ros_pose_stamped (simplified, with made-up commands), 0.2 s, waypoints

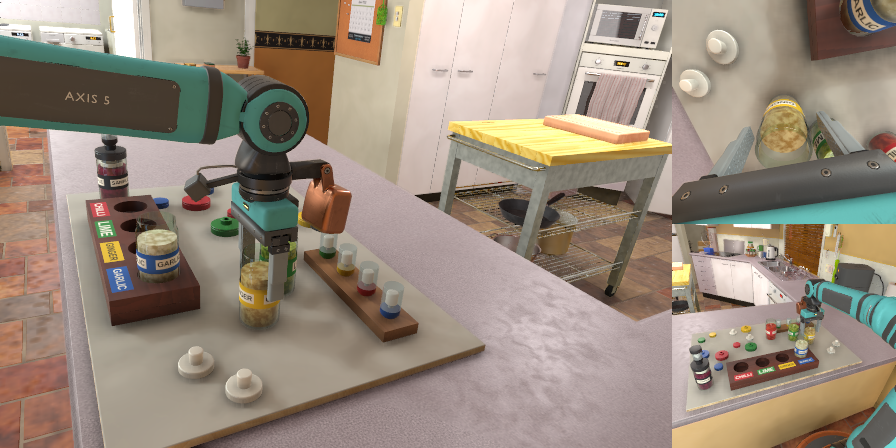R 531 13 84, 0 0 -100, -13 99 0, 84. Camera 345 -563 432, 42 82 -40, 90 -42 9
pose: {position: {x: 0.5314, y: 0.0131, z: 0.0836}, orientation: {x: 0.065, y: -0.998, z: 0.000, w: 0.000}}
gripper: {position: 0.0840}

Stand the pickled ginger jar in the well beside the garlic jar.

pose: {position: {x: 0.5310, y: 0.0134, z: 0.0836}, orientation: {x: 0.061, y: -0.998, z: 0.000, w: 0.001}}
gripper: {position: 0.0440}
